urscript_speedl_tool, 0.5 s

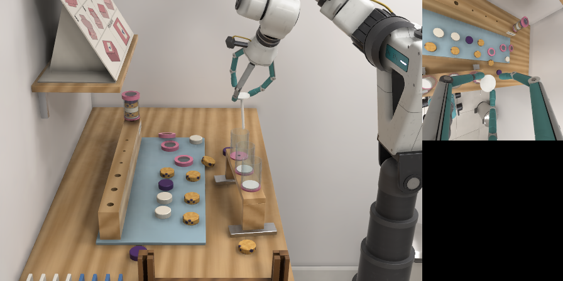R 83 563 1472, -27 84 47, 44 -33 83, 43, tips 0 -29 199, 21 12 198, -26 15 199. Base. Camera 868, 1 43 90, 100 -1 0

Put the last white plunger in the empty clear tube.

speedl(in_tool([0.001, 0.007, 0.008, 0.01, 0.05, 0.06]), a=5)
rq_move(215)
set_thumb([0.000, 0.000, 0.000])
set_index([0.000, 0.000, 0.000])
set_middle([0.000, 0.000, 0.000])
set_base([0.000, 0.000, 0.000])
